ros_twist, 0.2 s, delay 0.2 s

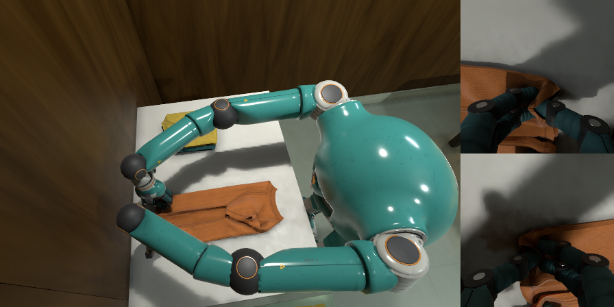R 664 -63 798, -7 9 -99, -100 1 7, 0, tips 0 -5 141, 12 9 144, -12 8 144. L 661 39 798, -7 -8 -99, 100 -3 -7, 0, tips 0 5 141, 12 -6 144, -12 -6 144. Base. Camera 451 292 1660, -5 -52 -85, -99 13 -2

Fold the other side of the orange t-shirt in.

right_twist: {linear: {x: -0.005, y: 0.000, z: 0.001}, angular: {x: 0.00, y: 0.00, z: 0.00}}
right_gripper: {position: 0.000}
right_thumb: {thumb_x: 0.000, thumb_y: 0.005, thumb_z: -0.001}
right_index: {index_x: 0.000, index_y: 0.000, index_z: 0.000}
right_middle: {middle_x: 0.000, middle_y: 0.000, middle_z: 0.000}
left_twist: {linear: {x: -0.002, y: 0.001, z: 0.000}, angular: {x: 0.00, y: 0.00, z: 0.00}}
left_gripper: {position: 0.000}
left_thumb: {thumb_x: 0.000, thumb_y: 0.000, thumb_z: 0.000}
left_index: {index_x: 0.000, index_y: 0.005, index_z: -0.002}
left_middle: {middle_x: 0.000, middle_y: 0.007, middle_z: 0.000}
cmd_vel: {linear: {x: 0.000, y: 0.000}, angular: {z: 0.00}}
